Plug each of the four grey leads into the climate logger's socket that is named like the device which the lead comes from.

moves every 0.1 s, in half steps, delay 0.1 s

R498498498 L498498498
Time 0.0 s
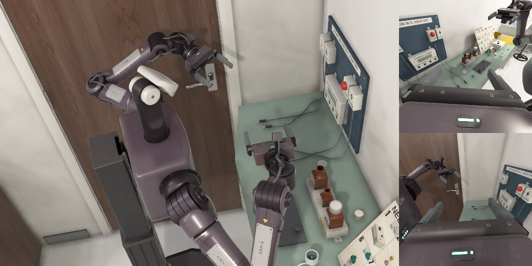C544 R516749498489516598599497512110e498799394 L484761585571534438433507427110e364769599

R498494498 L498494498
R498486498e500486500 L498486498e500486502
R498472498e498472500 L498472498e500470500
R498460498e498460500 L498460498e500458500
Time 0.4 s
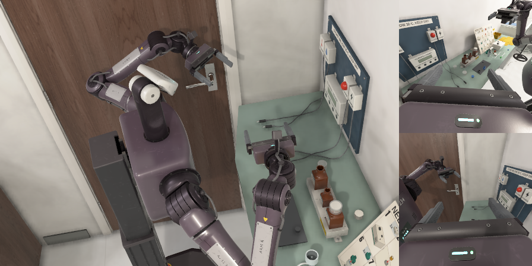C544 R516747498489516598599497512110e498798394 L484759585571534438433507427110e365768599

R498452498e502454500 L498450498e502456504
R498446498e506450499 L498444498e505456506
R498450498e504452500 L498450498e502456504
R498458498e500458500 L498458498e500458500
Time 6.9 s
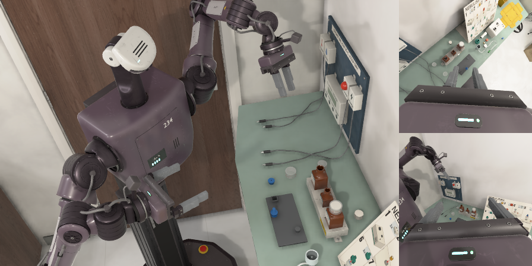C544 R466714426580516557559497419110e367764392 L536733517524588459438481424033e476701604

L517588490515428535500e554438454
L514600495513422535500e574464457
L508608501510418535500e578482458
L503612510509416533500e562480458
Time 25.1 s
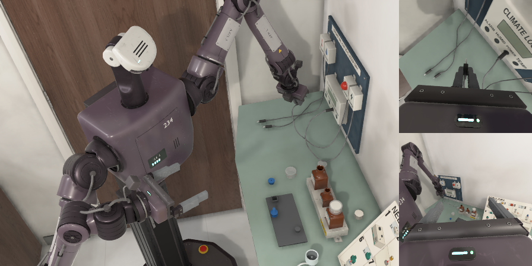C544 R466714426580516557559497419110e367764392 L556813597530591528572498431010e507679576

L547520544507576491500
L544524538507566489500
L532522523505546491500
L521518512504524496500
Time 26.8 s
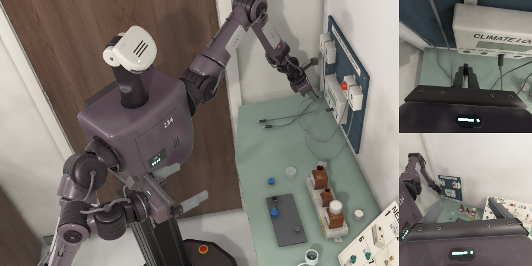C544 R466714426580516557559497419110e367764392 L574820609550586506512500401010e513693582

L514498501
L512498501
L516498502
L522496504
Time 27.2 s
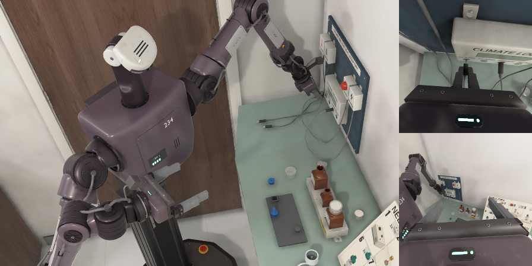C544 R466714426580516557559497419110e367764392 L578820610550586506512500401010e514694583

L526496503
L531496505
L533496505
L531496505
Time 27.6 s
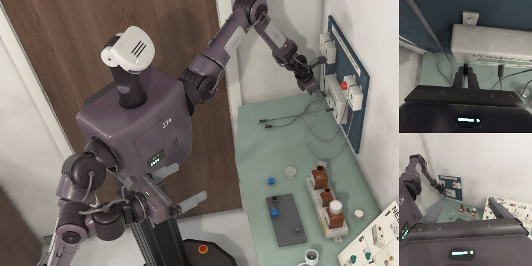C544 R465714426580516558559497419110e367764392 L580820610548587506512500401010e514696583

L524496504
L514496503
L504496502
L498496500
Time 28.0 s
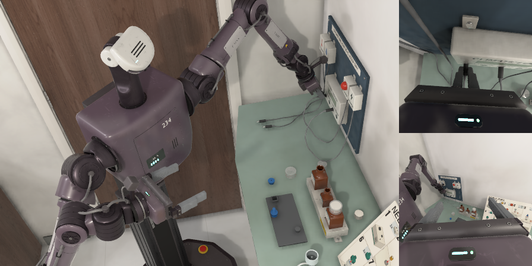C544 R465714426580516558559497419110e367764392 L581820610548588506512500401010e515696583

L494496499
L494496499
hold
hold
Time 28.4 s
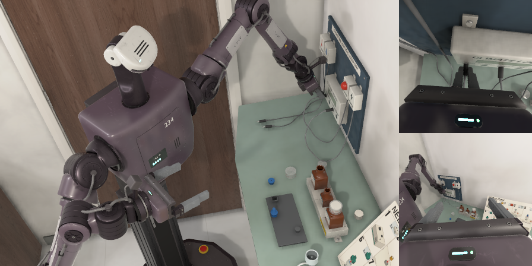C544 R467714427580516557559497419110e367764392 L581820610550587506512500401010e514695583

hold
hold
L494496499500502500523
hold
L494498499500500498500
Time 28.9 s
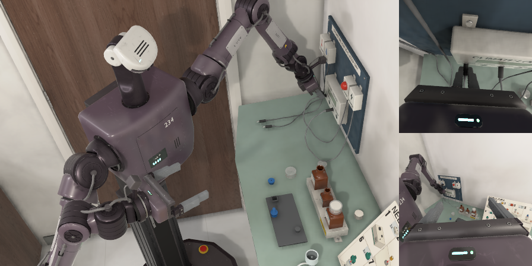C544 R467714427580516557559497419110e367765392 L581820610550587506511500401010e514695583

hold
L494496501
hold
L492492501500498500500
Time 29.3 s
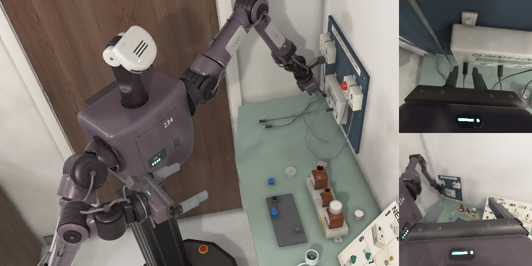C544 R466714426580516557559497419110e367765392 L580820610551586506511500401033e514695583

L482480500498496502500
L466470499496478504500
L448468499495450507500
L440474500493426507500e480456482
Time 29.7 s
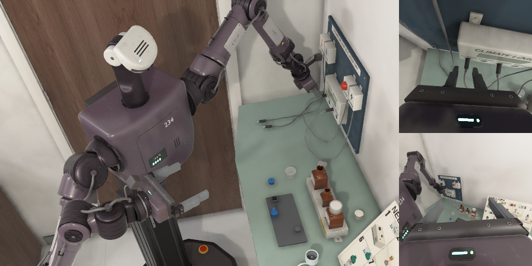C544 R467714427580516557559497419110e367764392 L575816610547588511525498403033e512690581

L438486502491410507500e485472487
L438502504488402505500e490490499
L438510504488398503500
L436516502490396501500
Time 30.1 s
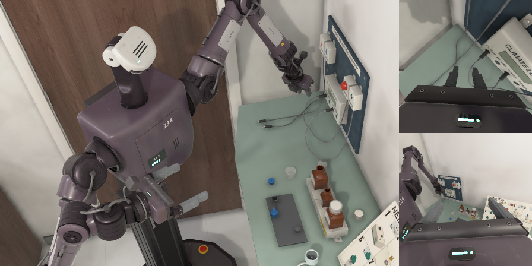C544 R466714426580516557559497419110e367765392 L562814610529591531581494442033e508683579

L436522500492396501500
L434528499494396501500
L433534497496396502500
L435538496496398504500
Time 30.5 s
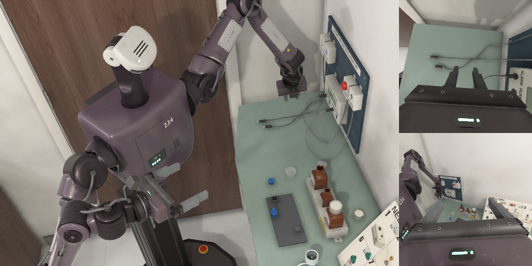C544 R466714426580516557559497419110e367764392 L548819610500593537598493517033e509689583

L437542494496398504500
L439546492499396506500
L441548492499396510500
L447548489499404512500
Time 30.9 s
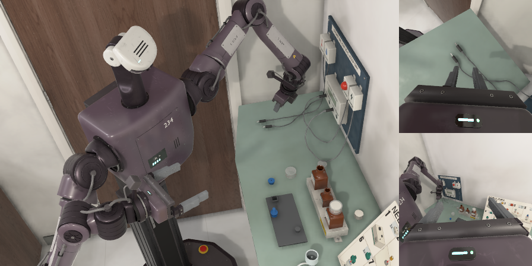C544 R466714426580516557559497419110e367764392 L535829608471593523557497582033e512701588

L453546489501416512500
L463540492501436510500
L476532496501460508500
L486522497498478504500
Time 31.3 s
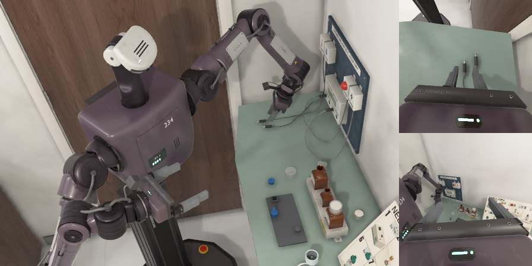C544 R466714427580516557559497419110e367765392 L526839606455589502503500600033e515713590

L492510499498490500500
L496502500500496500500
hold
hold
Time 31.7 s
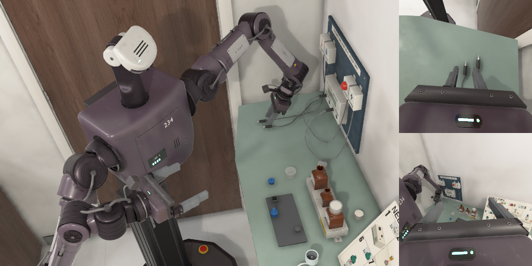C544 R466714426580516557559497419110e367765392 L525842606454589498496500600033e516716590

hold
L498498500500500500494
hold
hold
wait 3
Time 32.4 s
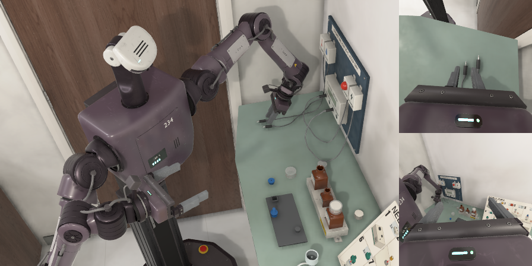C544 R466714426580516557559497419110e367764392 L525842606454589498496500600027e516716590

L498504500500502500500
L498514500500504504500
L498526500501504506500
L500536500500504504500
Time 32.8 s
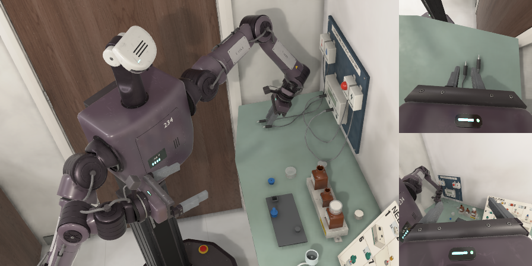C544 R466714426580516557559497419110e367764392 L525844606452588499497500600027e517718590

L500538500500502502500
L498530500
L496518500500500500500
L496506500
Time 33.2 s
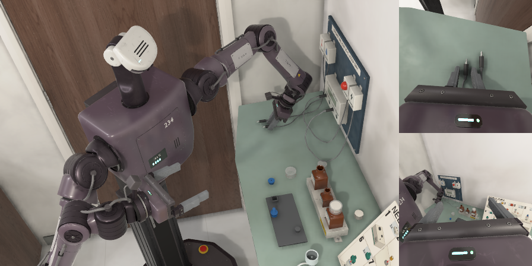C544 R467714426580516557559497419110e367764392 L525852606450587499499500600027e519727588

hold
hold
L496502500500500500473
hold
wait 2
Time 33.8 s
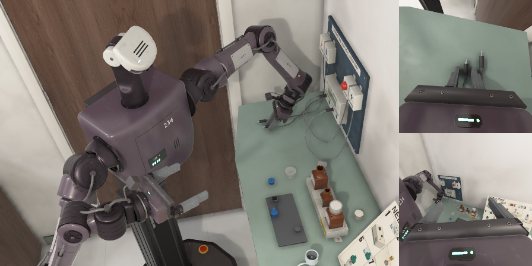C544 R466714426580516557559497419110e367765392 L525852606450587499499500600027e520728588

hold
hold
hold
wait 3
L500484498500506498500
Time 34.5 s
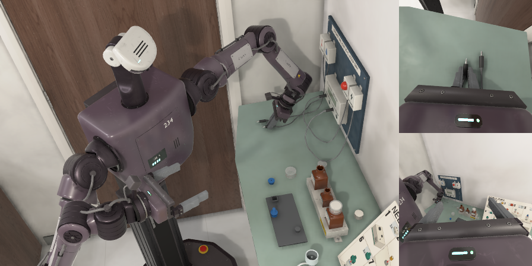C544 R466714426580516557559497419110e367765392 L525852606450587499499500600010e520728588

L504466496498516496500
L515442490495536492500
L524428484495560490500
L536422478495582488500
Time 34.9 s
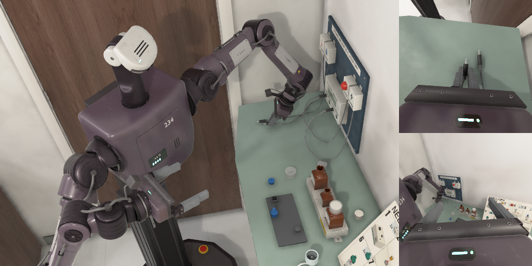C544 R467714427580516557559497419110e367765392 L527845605453588505513502599010e518720589

L544422474495596490500
L547426471497602494500
L549434471498604496500
L549440471500604496500
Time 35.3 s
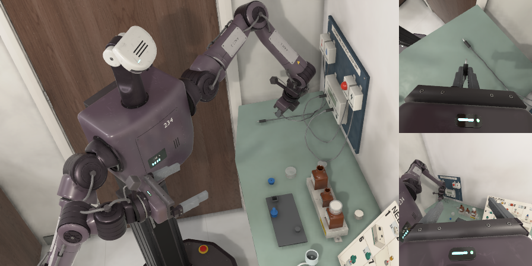C544 R466714426580516557559497419110e367765392 L537828600472592529574502567010e513704589

L551446469500604498500
L551454465500602498500
L552462461500602498500
L552472461502604496500
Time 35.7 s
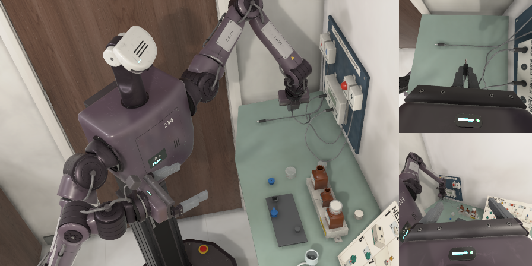C544 R466714426580516557559497419110e367764392 L549816593502592539600500493010e509692586

L554484460501604494500
L554496458501602494500
L554508458503598492500
L553518465505586489500
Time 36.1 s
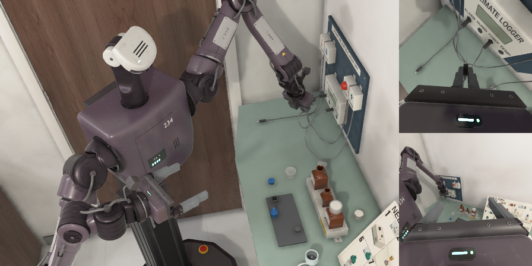C544 R466714426580516557559497419110e367764392 L562813583532591526566499425010e505685583

L547524471505572489500
L536524480505550491500
L527522491503528494500
L514514497502512498500
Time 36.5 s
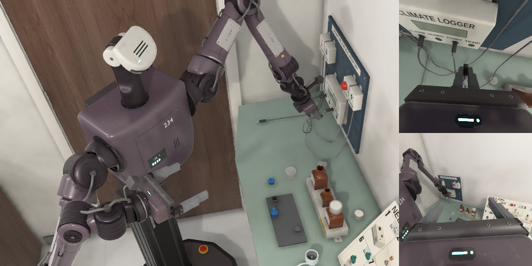C544 R466714426580516557559497419110e367764392 L572818577548587508517500402010e508688584

L502504500500504500500
L498498500
hold
hold
